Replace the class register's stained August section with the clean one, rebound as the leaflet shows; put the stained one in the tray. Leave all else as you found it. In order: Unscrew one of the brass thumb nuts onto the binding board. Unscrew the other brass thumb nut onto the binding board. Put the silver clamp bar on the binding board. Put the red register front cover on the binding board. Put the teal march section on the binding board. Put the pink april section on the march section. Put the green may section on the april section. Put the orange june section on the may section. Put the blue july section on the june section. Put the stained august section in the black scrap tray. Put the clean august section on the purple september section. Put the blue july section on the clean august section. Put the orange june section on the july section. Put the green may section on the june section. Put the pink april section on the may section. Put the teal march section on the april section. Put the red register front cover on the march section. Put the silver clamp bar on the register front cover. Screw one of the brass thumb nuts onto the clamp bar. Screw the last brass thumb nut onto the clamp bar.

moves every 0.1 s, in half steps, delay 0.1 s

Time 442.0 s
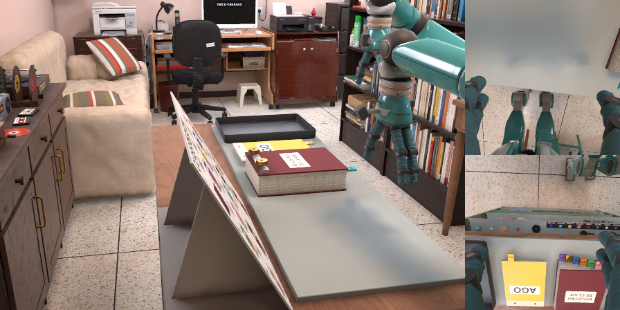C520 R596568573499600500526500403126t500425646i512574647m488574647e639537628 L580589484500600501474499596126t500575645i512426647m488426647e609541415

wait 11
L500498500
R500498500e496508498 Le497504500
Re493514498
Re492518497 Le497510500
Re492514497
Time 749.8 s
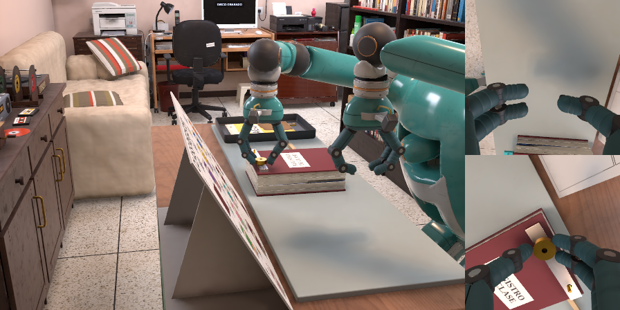C520 R519598516500600501402500519025t500479645i512520645m488522646e543553586 L562585461501600500402501482030t500524629i512477631m488477630e624544423

R500498503500390500500t500498500i500502501
R499500501501390499500
R499500501501390499500t500497500i500503501e500502497
R499502501500390500500
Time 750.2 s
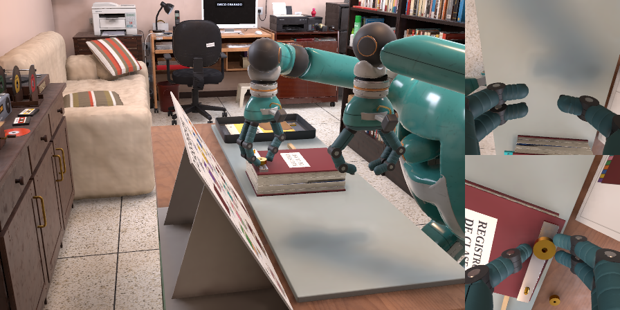C520 R519597517500600500420500440027t500478645i512521646m488522646e542554586 L562585461501600500402501482030t500524629i512477631m488477630e624544423

R499500501500390500500
R497502500501390499500
R497500500501388499500e500500497
R497500500500388500500
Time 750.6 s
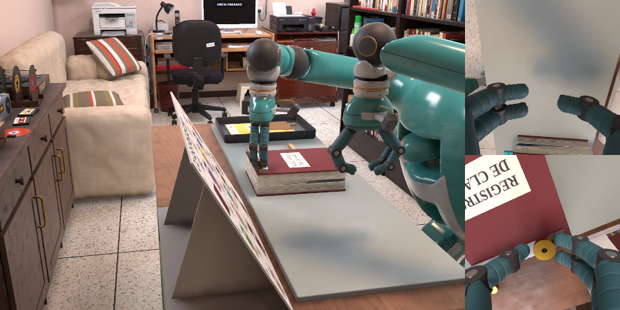C520 R519598517500600501491500400029t500476645i512523646m488522646e542556586 L562585461501600500402501482030t500524629i512477631m488477630e624543423

R497498500499390499500m500501500
R499500499501390499500
R499502499501390499500e501500499
R500500497500390500500
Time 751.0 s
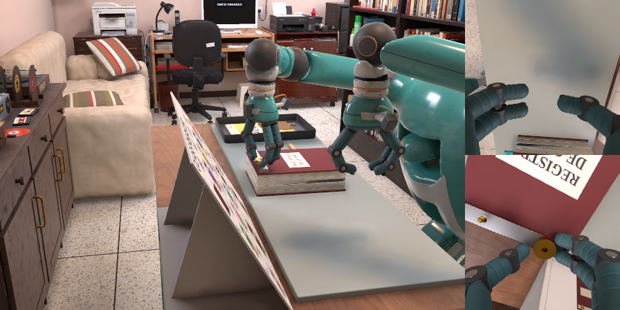C520 R518598517500600501568501427030t500476645i512523646m488523646e542557585 L562585461501600500402501482030t500524629i512477631m488477630e624543423

R499498499500390500500
R500500497500390500500
R500502497500390497500e501502499
R500500497501390499500
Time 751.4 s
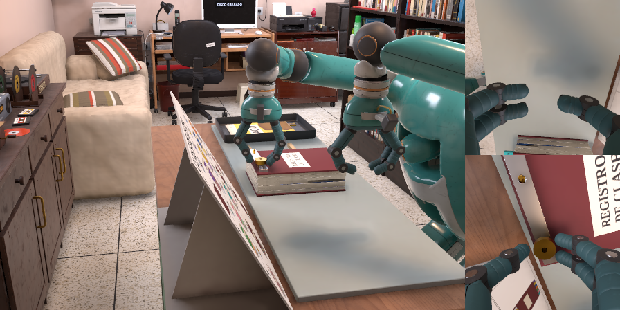C520 R518598516500600500600500501030t500476645i512523646m488523646e542557585 L562585461501600500402501482030t500524629i512477631m488477630e624544423

R500500497500390500500
R501502499500390500500
R503500500500398500500e499496499
R501498499500436500500
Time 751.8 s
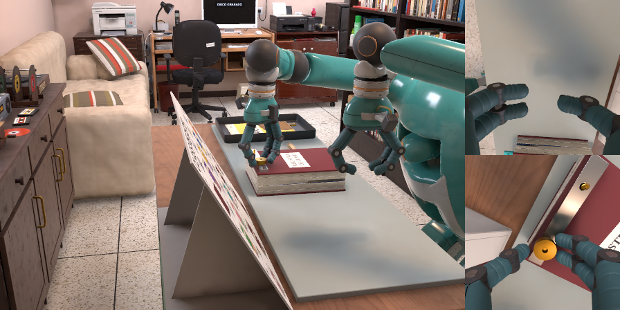C520 R518598516500600500567500574030t500476645i512523646m488523646e542558584 L562585461501600500402501482030t500524629i512477631m488477630e624543423

R500498500500476500500
hold
hold
Rt500503500i500496500m500496500
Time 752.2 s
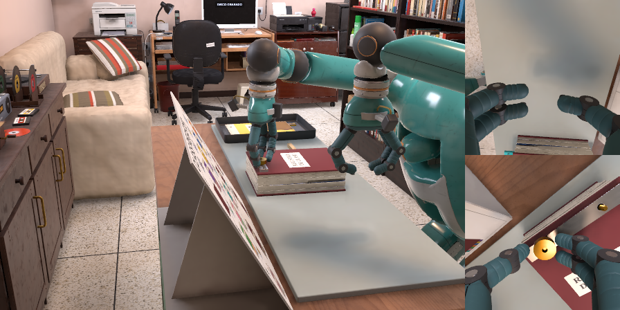C520 R519598516499600500542500591030t500476645i512523646m488523646e542557584 L562585461501600500402501482030t500524629i512477631m488477630e624543423

R500500503500502500500
R498500504500512500500t500504500i500496500m500496500
R499500501500526500500t500504500i500496500m500496500
R499500499500548500500i500496500m500496500
R500500500500570500500t500499500i500501500m500499500
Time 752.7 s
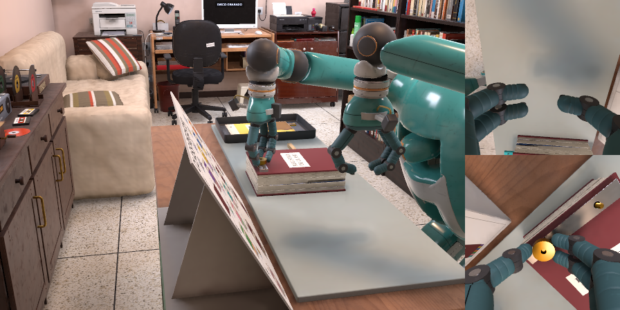C520 R518598516500600500551500586022t500480645i512518646m488519646e542557585 L562585461501600500402501482030t500524629i512477631m488477630e624543423

R499500501500590500500t500512495i500491496m500489496
R499500501500604500500t500525488i500481492m500479491e500494500
R499500501499610501500t500533481i500474488m500472487
R500498503500610503500i500475488m500473487
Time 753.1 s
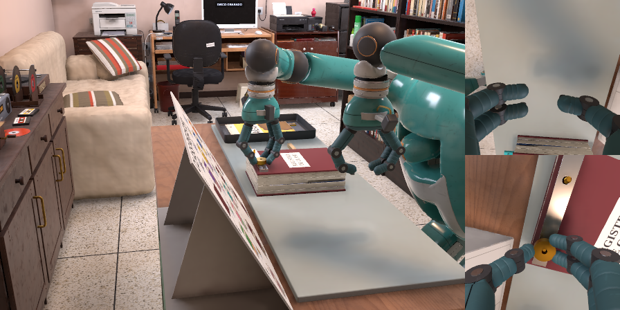C520 R518598516500600501593499538016t500483644i512515645m488517646e542557585 L562585461501600500402501483030t500524629i512477631m488477630e624544423

R500498503500610500500i500475488m500473487
R500498503500610500500t500529483i500476489m500474488e500494503
R500498503500610503500t500526486i500478491m500476490
R499498501500610503500t500521490i500482493m500480492
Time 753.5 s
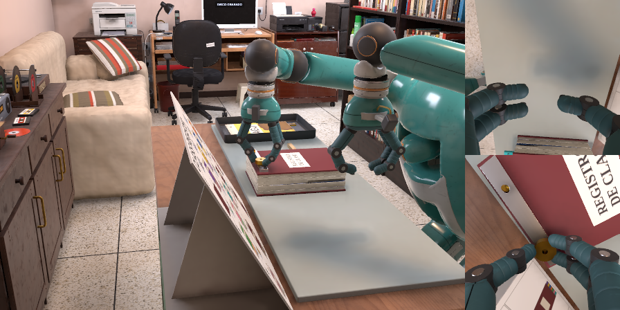C520 R518598517500600500590500457014t500485644i512515645m488517646e542557586 L562585461501600500402501482030t500524629i512477631m488477630e624544423

R499498501500612500500t500523489i500481492m500479491e501492504
R499498501500612500500t500525487i500478490m500477490
R499498501501610501500t500526486m500476489
R499498501501610501500t500525487m500477490
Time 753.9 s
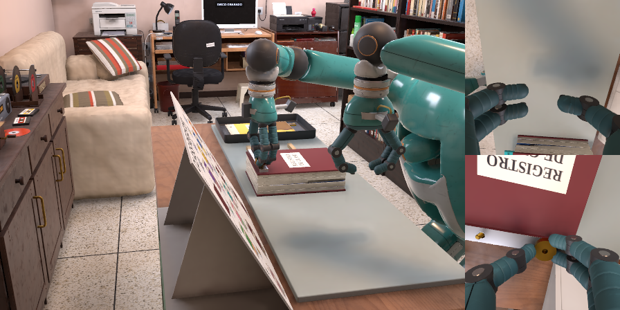C520 R519598517500600500529500404015t500484644i512515646m488517646e542556586 L562584461500600500402500482030t500524629i512477631m488477630e624544423

R499498501500612503500i500479491m500478490e500492503
R499498501500612503500
R499498501500612500500t500524488i500480491m500479491e500490500
R499498501500610500500
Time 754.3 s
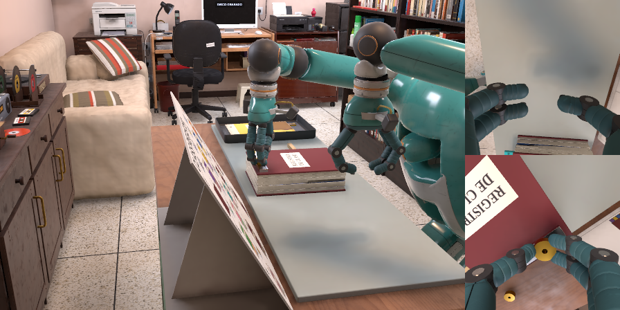C520 R519598517500600500449500414015t500484644i512515646m488517646e542555587 L562584460500600500402500482030t500524629i512477631m488477630e624543423

R499498501501610501500
R499498501501612501500t500523488i500481492e503490497 Le501500501
R499498501501612501500
R499496501500612500500
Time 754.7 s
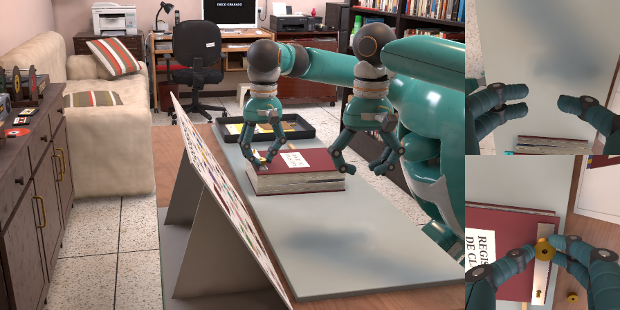C520 R519598516500600500402500480015t500484644i512515646m488517646e542554586 L562585460501600500402501483030t500524629i512477631m488477630e624543423

R499496499500612500500
R500498500500610500500e503490500
R500496500500610503500 Le499504499
R500496500501612501500
